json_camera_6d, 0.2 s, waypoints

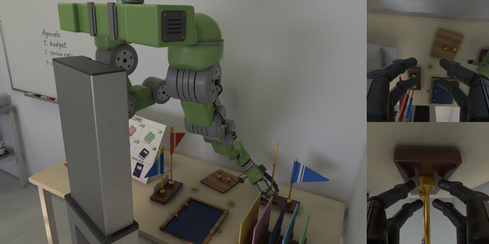R 394 314 1318, 66 75 0, 38 -34 86, 35, tips 18 -27 146, 18 24 146, -18 15 146, -18 -16 146. L 115 -38 1427, -2 93 36, 88 19 -44, 34, tips 18 25 147, 18 -25 146, -18 -25 146, -18 25 146. Base. Camera 815, 2 -93 -36
{"right": {"position": [0.394, 0.314, 1.318], "rotation": [-0.647, 0.568, 0.509, 0.379, -0.339, 0.861], "gripper": 0.035, "thumb": [0.018, -0.027, 0.146], "index": [0.018, 0.024, 0.146], "middle": [-0.018, 0.015, 0.146], "ring": [-0.018, -0.016, 0.146]}, "left": {"position": [0.115, -0.038, 1.427], "rotation": [0.473, -0.312, 0.824, 0.881, 0.186, -0.436], "gripper": 0.034, "thumb": [0.018, 0.025, 0.147], "index": [0.018, -0.025, 0.146], "middle": [-0.018, -0.025, 0.146], "ring": [-0.018, 0.025, 0.146]}, "base": [0.000, 0.000, 0.000]}

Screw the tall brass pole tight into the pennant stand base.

{"right": {"position": [0.394, 0.314, 1.317], "rotation": [-0.647, 0.568, 0.509, 0.379, -0.339, 0.861], "gripper": 0.035, "thumb": [0.018, -0.027, 0.147], "index": [0.018, 0.024, 0.147], "middle": [-0.018, 0.024, 0.146], "ring": [-0.018, -0.024, 0.147]}, "left": {"position": [0.115, -0.038, 1.428], "rotation": [0.473, -0.313, 0.824, 0.881, 0.186, -0.436], "gripper": 0.035, "thumb": [0.018, 0.025, 0.147], "index": [0.018, -0.025, 0.147], "middle": [-0.018, -0.025, 0.147], "ring": [-0.018, 0.025, 0.147]}, "base": [0.000, 0.000, 0.000]}
